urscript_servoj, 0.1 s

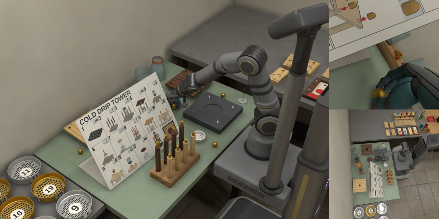R joints -32 14 -26 124 -39 7 30, 496 23 60, 5 -26 -96, 98 18 0, 14, tips 13 26 104, 21 52 105, 6 52 104. Torso joints 436. Base. Camera -386 1197 1237, 48 -61 -63, -79 -62 -1
servoj([-0.5515, 0.2363, -0.4564, 2.1631, -0.6818, 0.1293, 0.5157])
rq_move(212)
set_thumb([0.013, 0.026, 0.104])
set_index([0.021, 0.052, 0.105])
set_middle([0.006, 0.052, 0.104])
set_torso([0.436])
set_base([0.000, 0.000, 0.0000])

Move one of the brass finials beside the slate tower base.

servoj([-0.6719, 0.3124, -0.5448, 2.1814, -0.7230, 0.0406, 0.5935])
rq_move(255)
set_thumb([0.014, 0.031, 0.103])
set_index([0.020, 0.048, 0.104])
set_middle([0.006, 0.051, 0.104])
